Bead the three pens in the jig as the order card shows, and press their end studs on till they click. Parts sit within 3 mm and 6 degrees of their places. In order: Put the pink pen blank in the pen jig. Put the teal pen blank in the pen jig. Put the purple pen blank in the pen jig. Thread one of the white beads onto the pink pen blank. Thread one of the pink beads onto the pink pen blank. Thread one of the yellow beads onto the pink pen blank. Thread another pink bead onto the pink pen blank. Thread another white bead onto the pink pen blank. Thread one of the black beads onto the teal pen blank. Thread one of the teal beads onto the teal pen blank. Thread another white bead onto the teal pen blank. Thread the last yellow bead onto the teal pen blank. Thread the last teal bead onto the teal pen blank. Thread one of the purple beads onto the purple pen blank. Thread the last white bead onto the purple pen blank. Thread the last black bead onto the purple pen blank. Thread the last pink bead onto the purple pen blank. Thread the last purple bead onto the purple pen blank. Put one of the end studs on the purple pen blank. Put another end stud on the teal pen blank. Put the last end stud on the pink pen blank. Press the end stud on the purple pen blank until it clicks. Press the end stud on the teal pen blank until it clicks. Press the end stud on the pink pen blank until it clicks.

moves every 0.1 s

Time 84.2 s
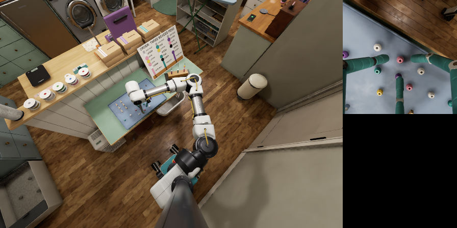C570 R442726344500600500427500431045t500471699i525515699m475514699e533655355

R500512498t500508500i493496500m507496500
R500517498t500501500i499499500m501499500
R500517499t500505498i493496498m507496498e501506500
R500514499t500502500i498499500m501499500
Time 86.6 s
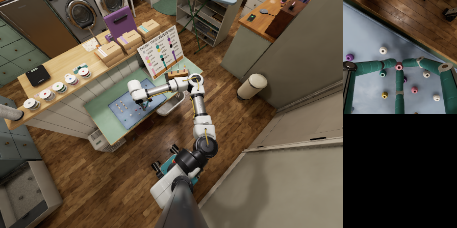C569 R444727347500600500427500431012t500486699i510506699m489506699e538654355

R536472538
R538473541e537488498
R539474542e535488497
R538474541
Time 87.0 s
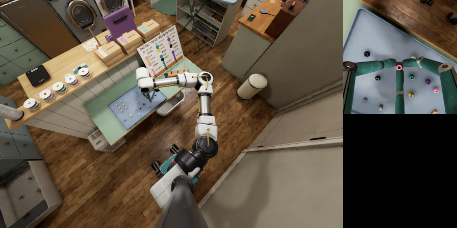C570 R458716363500600500427500431012t500487699i510506699m489506699e550650355

R538474541
R538473542
R539473541
R539474541
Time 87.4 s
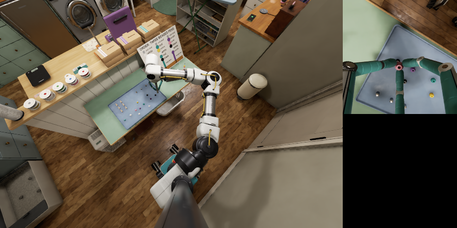C570 R472707379500600500427499431012t500487699i510506699m489506699e560648353

R539474542e516491496
R538474542
R538473541
R539473541
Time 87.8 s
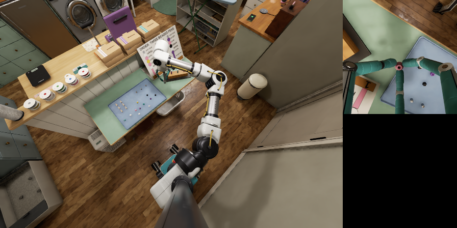C570 R486698395500600500427499431012t500487699i510506699m489506699e565645352

R539474541
R539477542
R539481542e498492499
R539487541
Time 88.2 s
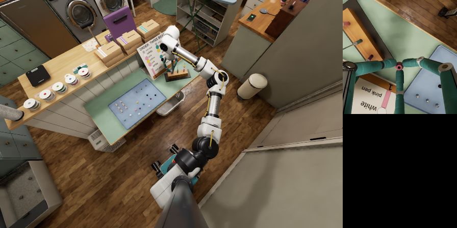C570 R500690412499600499427499431012t500487699i510506699m489506699e566643351

R538491541
R538496540i494498498m506496498
R537500540
R537501539
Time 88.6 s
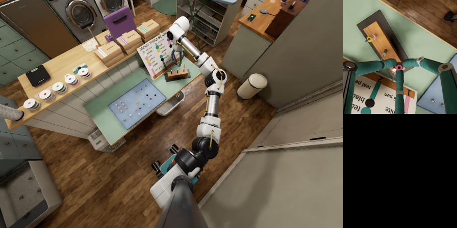C570 R514688427499600499427499431012t500487699i510506699m489506699e562641352

R535501537
R528500529
R519500519
R510499509
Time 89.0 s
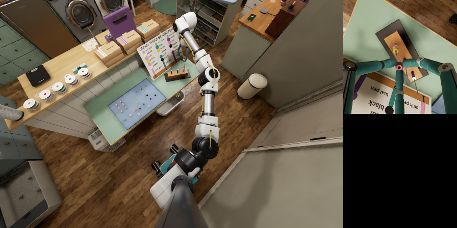C570 R525689439499600499427499431012t500487699i509506699m489506699e551639353

hold
hold
Rm507497497
hold
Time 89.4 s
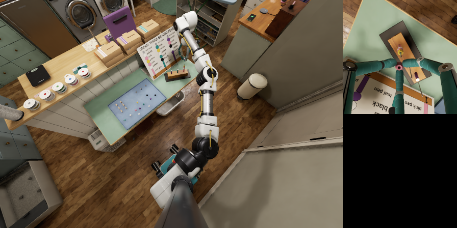C570 R526689441500600500427500431012t500487699i509506699m489506699e550638353

R500500496
R502507494
R503514493
R504517493e513509499
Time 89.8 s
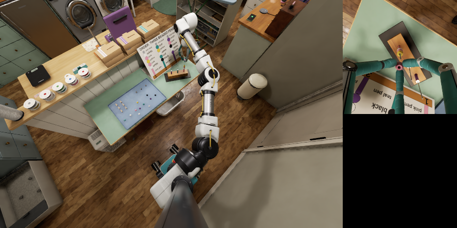C570 R526692440500600500427500431012t500487699i510506699m489506699e553640353

R502517494
R501516495
R501518496
R500520498
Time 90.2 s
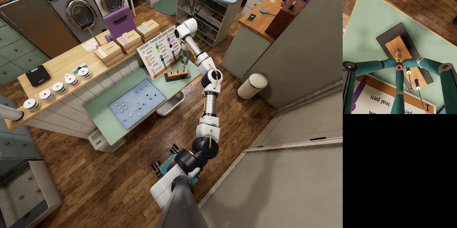C570 R527699439500600500427500431012t500487699i510506699m489506699e558643353

R500520498
R500513498
hold
hold
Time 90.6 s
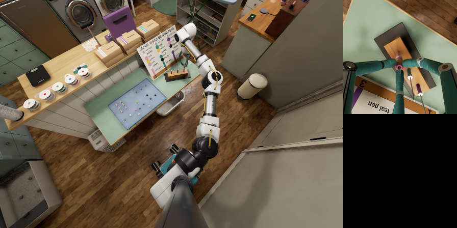C570 R527704440500600500427500431012t500487699i510506699m489506699e559646353

hold
R500499497
Rt500502499i497498499m503499499
R500498497t500499500i500500501m500500501
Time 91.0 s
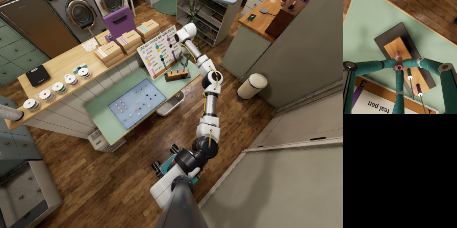C570 R527704440500600500427500431012t500487699i510506699m489506699e559646353

R500497497i501501500m499500500
Rt500498500i501501500m499501500
Rt500498500i502501499m498501499
Rt500497500i503501500m498501500
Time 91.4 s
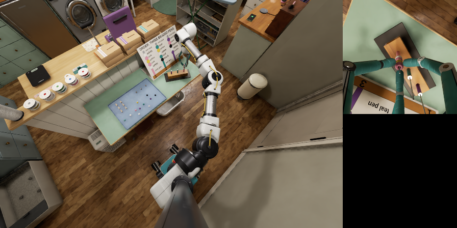C570 R527704439500600500427500431016t500484699i511507699m488507699e559646353

Rt500492500i509505500m492504500
Rt500487500i513507500m488507500
R500493498i511506500m490506500
R500484497
